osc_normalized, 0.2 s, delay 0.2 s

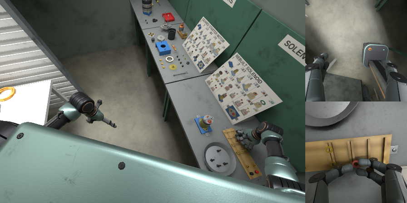R 441 -484 832, 2 0 -100, 88 47 2, 8, tips 0 -15 130, 12 13 132, -12 7 130. L 293 358 980, 0 0 -100, 0 -100 0, 126, tips 0 75 145, 12 -74 147, -12 -74 147. Base. Camera 118 16 1660, 49 13 -86, 25 -97 0

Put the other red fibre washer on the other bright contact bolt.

[0.081, 0.248, 0.165, -0.001, -0.007, 0.359, 1.00, 0.000, 0.000, 0.000, 0.000, 0.000, 0.000, 0.000, 0.000, 0.000, 0.000, 0.002, -0.001, 0.000, 0.000, 0.000, -1.00, 0.000, 0.000, 0.000, 0.000, 0.000, 0.000, 0.000, 0.000, 0.000, 0.000, 0.000, 0.000]
